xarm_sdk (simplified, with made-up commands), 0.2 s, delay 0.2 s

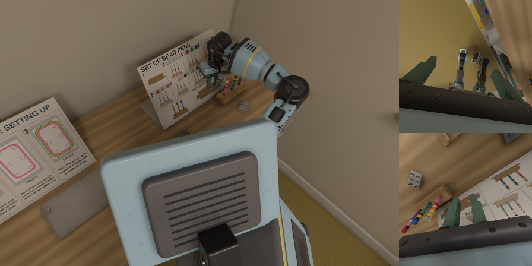R 138 -704 953, 0 -1 -100, 90 43 0, 22. L 339 135 1044, 0 0 -100, 0 -100 0, 110. Base. Camera 216 66 1741, -4 -55 -83, -100 -5 8
right.set_servo_cartesian([138.1, -704.4, 953.2, 179.9, 0.5, 115.4])
right.set_gripper_position(166)
left.set_servo_cartesian([339.4, 135.3, 1044.4, 180.0, 0.1, 0.0])
left.set_gripper_position(850)
base.move(0.0, 0.0, 0.0)

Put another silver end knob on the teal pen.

right.set_servo_cartesian([209.1, -636.3, 938.0, 179.7, 0.4, 131.0])
left.set_servo_cartesian([339.5, 135.4, 1044.3, 179.9, 0.1, 0.0])
